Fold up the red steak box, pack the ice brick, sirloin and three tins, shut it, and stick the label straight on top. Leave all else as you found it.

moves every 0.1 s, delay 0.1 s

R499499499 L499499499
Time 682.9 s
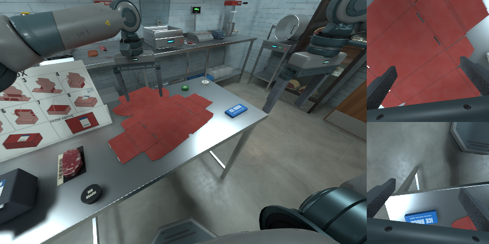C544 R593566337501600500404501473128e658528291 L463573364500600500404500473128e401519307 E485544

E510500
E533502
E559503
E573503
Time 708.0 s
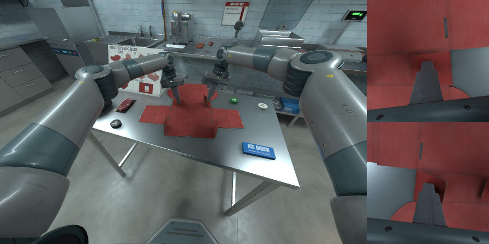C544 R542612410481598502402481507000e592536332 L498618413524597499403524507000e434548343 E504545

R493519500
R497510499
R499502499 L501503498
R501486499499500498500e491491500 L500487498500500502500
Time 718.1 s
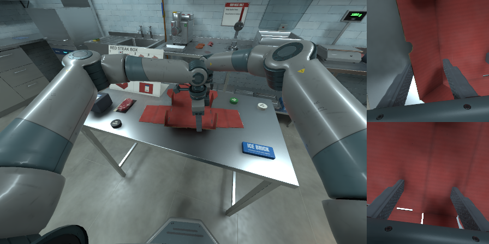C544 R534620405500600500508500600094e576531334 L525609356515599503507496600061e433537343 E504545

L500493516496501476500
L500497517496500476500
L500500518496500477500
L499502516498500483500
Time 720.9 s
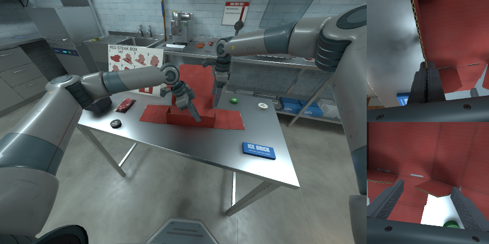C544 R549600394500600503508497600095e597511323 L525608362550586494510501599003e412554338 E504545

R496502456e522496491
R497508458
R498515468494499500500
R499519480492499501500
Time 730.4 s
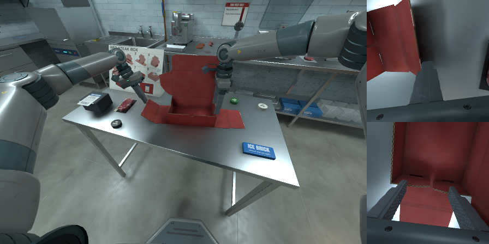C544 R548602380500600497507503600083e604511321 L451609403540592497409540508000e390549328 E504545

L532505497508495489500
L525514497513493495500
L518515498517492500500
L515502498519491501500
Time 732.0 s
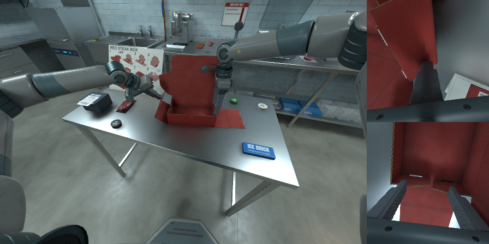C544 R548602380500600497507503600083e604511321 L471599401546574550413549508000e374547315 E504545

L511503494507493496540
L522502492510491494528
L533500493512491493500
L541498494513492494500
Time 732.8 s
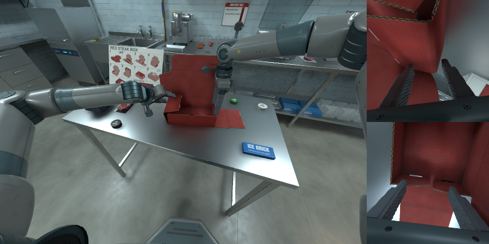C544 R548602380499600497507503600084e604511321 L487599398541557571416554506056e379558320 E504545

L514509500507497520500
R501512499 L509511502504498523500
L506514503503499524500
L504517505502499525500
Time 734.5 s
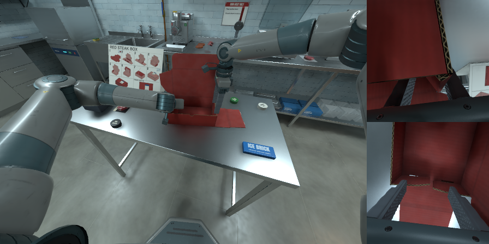C544 R548601380499600497507503600084e604510321 L491612400506562578400501507044e405553336 E504545

L487501502
hold
hold
hold
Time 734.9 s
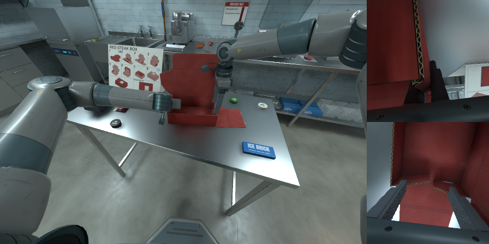C544 R548601380499600498507502600084e603510321 L488612400506562578400500507009e402553334 E504545

hold
L498502501
L498506501501499500500
L498512501502499500500
L497517501
L497522500502499500500
L497524500502499500500e502514500
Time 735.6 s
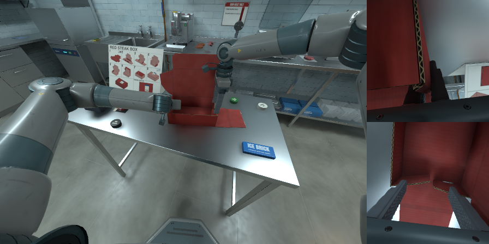C544 R548601380499600498507502600084e603510321 L488613401506560580400500507010e402556335 E504545

L497524501502499500500
L497526500503499500500
L497528500504499500500
L497528501
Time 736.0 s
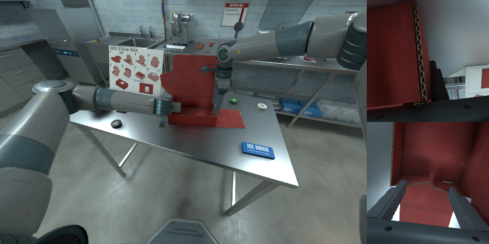C544 R548603381499600498507502600084e603511322 L488616401506561579400500507010e402557335 E504545

hold
hold
hold
hold
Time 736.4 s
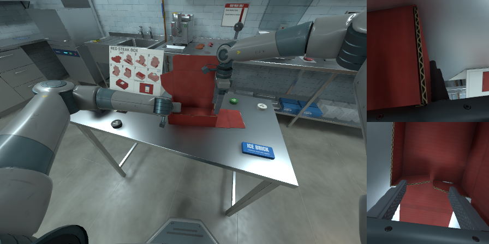C544 R548602381499600498507502600084e603511323 L488617401506562578400500508010e402557336 E504545

R500492498498500500460 L497514503505498500500
R501474498498499500460 L497507503502498500500
R508470499498492500460 L497504503502499500500
R517475500500485500460
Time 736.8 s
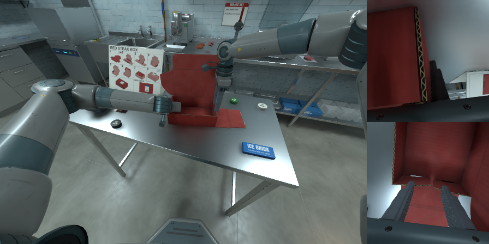C544 R548599380500600496506504600044e603510321 L488617399506565576400501507010e402556334 E504545

R524488499501480500460
R527494499501477500467
R527496499502476500500e520505493
R528498499502476500500e519505493 L499502503505499500500
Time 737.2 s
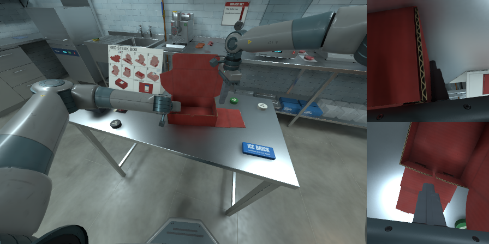C544 R556594380500600497484503599000e609509317 L488617399506565576400501507010e402556334 E504545

R528498499502476500500e520505492
R528498500501476500500e519507492
R527499501501476500500e519508492
R527500501501476500500
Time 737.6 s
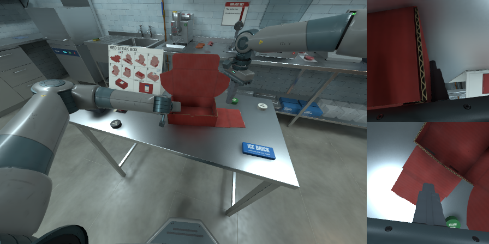C544 R566593380500600499455501589000e617510314 L488617399506565576400500507010e402556334 E504545

R527502503501476500500
R527505505501476500500
R526508508501476500500
R526509510501476500500
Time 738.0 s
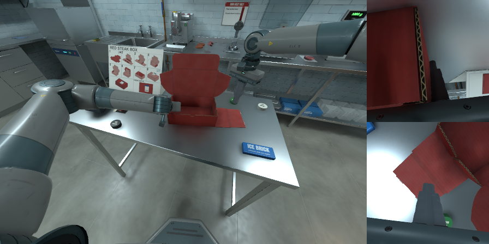C544 R574595381500600500433500574000e623514312 L488617399506565576400501507010e402556334 E504545

R526510511500476500500
R526511511500476499500 L498502503
R526511512500476499500
R525511511501476499500
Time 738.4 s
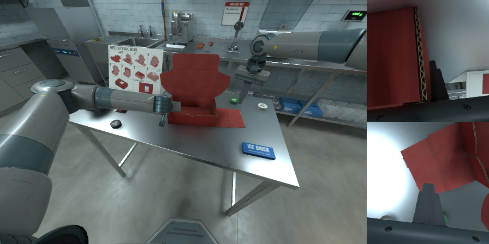C544 R582597385499600500417500556000e625518312 L488617399506565576400500507010e402556334 E504545

R525511511501476500500e503513503
R525513511501476500500
R524517510500476500500
R521522510500477499500
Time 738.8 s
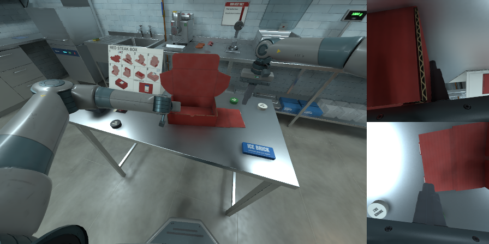C544 R591602389499600500404499528000e628524312 L487617399506565576400501507010e402556334 E504545

R516532507500480499500
R510539505501483499500
R506532502501489500500
R502519501501494500500
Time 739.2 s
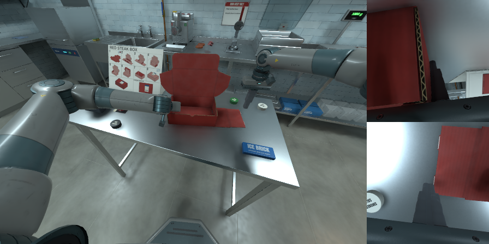C544 R595613391500600500400500508000e629531313 L487617399506565576400500507010e402556334 E504545

hold
hold
hold
hold
hold
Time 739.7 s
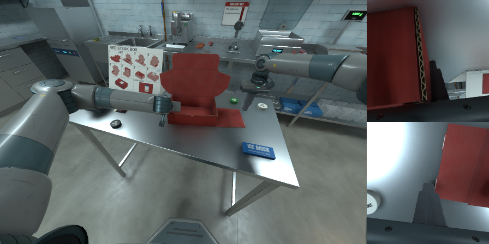C544 R595615391500600500400499506000e629532314 L487617399506565576400500507010e402556334 E504545

R501508501
R502516502499501499500
R502518502
R499514501
R497507500
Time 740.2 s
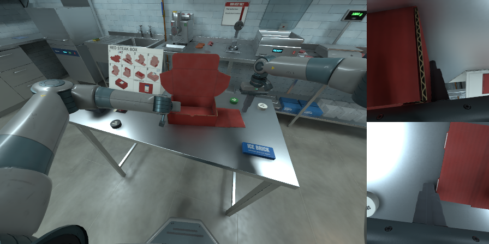C544 R596619392500600499400500507000e628535315 L487617399506565576400500507010e402556334 E504545

R495503499
R492500499
R490500500
R491499500
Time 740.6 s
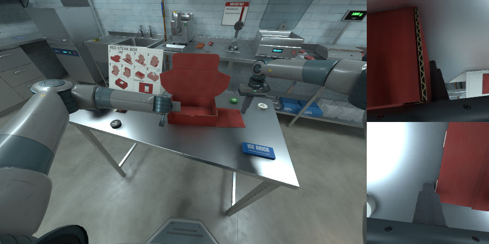C544 R594621392500600499400500507000e627535316 L487617399506565576400500507010e402556334 E504545

R494498500
R494493500
R494486500e495491501
R493480500e496490500
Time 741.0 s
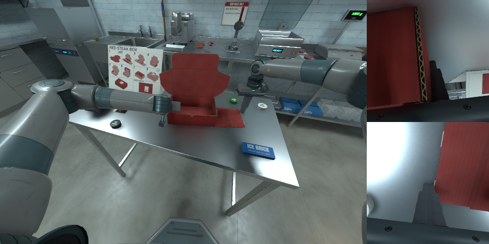C544 R593620392501600499400501507000e626534316 L487617399505565576400500507010e401556334 E504545

R491478499e495489501
R489477499
R488478500
R486479500
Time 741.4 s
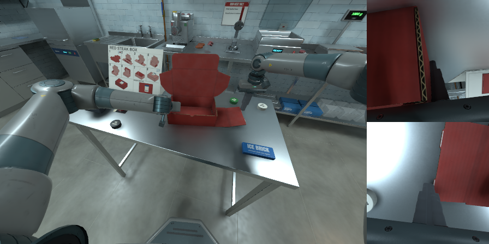C544 R593614392501600500400501507000e626531316 L487617399505565576400500507010e401556334 E504545

R486481500
R494490499
R504501498
R512509498
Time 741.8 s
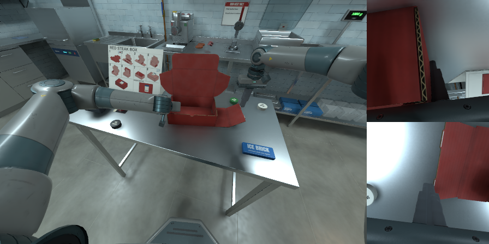C544 R590609393501600500400501507000e625528316 L487617399505565576400500507010e402556334 E504545

R515513498
R512517498
R508520498
R505523499
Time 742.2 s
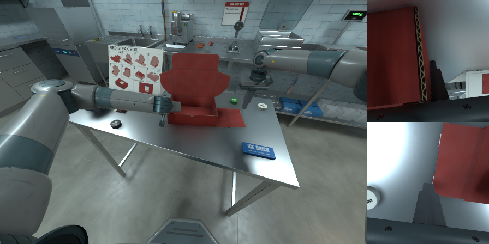C544 R594612392500600499400500507000e627531315 L487617399506565576400500507010e402556334 E504545

R502523499
R496517500
R491507500501500501500
R490496500501500505500
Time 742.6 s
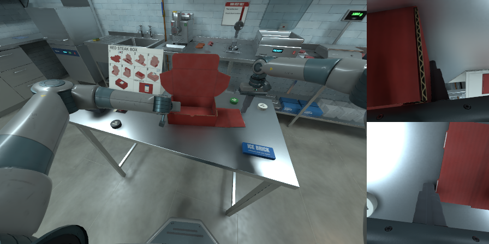C544 R595620392500600499400500507000e627535315 L487617399506565576400500507010e402556334 E504545

R493488500501500510500
R492483500501500516500
R490479500502500521500e517507488
R486477500502500524500
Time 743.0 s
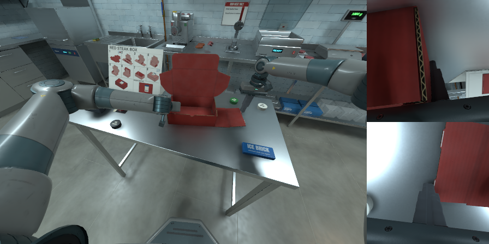C544 R593617392489599500401489507000e631536313 L487617399505565576400500507010e401556334 E504545

R481476500502500525500
R474479501502500524500
R468484502503500523500
R464494502506502517500
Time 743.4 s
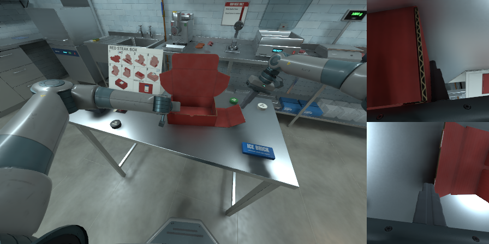C544 R589611393467594502406467507000e635538310 L487617400505565576400500507010e401556334 E504545

R466503502510504510500
R474512501514507503500
R481514500517509498500
R484503499518510496500e517490481
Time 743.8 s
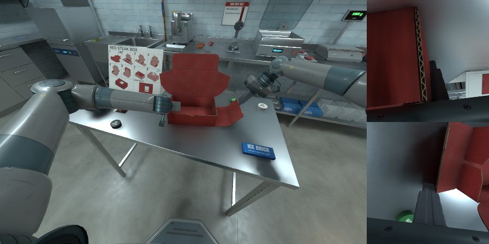C544 R579612394455588514412454507000e642542304 L487617399505565576400500507010e401556334 E504545

R483486499519509496500e515480480
R478475499520509498500
R473468500520509500500
R468468500520508503500
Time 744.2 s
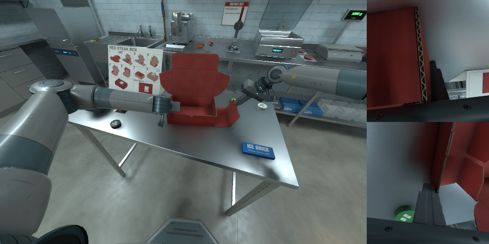C544 R576609394462586534410457508000e646537299 L487617400506564577400500508010e401556334 E504545

R470472499518507504500
R477480499512505504500
hold
hold
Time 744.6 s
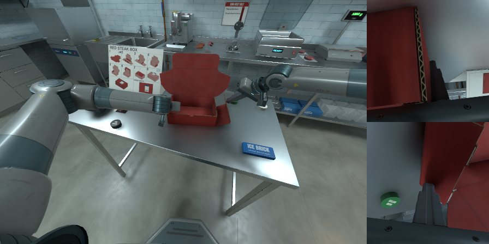C544 R567601394464576554412453507000e648532296 L487617400506564576400500508010e401556334 E504545

R497498499501500501500
R498499499
hold
hold
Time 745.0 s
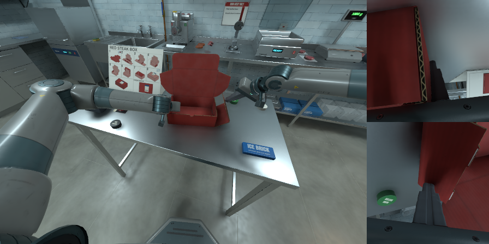C544 R566599394463574556413452507000e648532295 L487617400506564576400500508010e401556334 E504545

R496502500504502501540
R491503500508504503540
R480502500511506505540
R469499501513507505522
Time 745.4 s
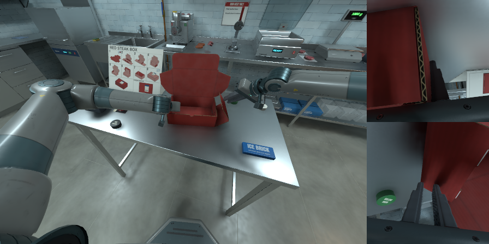C544 R564600394463570561414450507043e649535295 L487617400506564576400500508010e401556334 E504545

R461498501514508504500
R458498501514508502500
R462500501513507496500e477522529
R469502501511506490500
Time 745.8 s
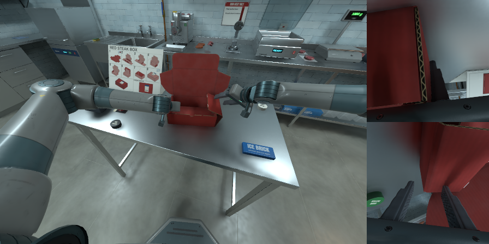C544 R554599394466560572416445506056e647543299 L487617400506565576400500508010e401556334 E504545

R479505502507505483500
R487508502504503479500
R493510503501502477500
R496512503500501476500
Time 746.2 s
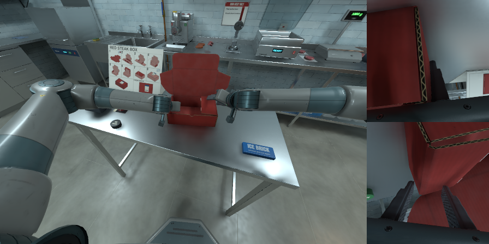C544 R546601395480557580409460506056e635543311 L487617400506565576400500508010e402556334 E504545

R497515504499501475500
R498518504498501475500
R498523506498501477500
R499526507498500481500
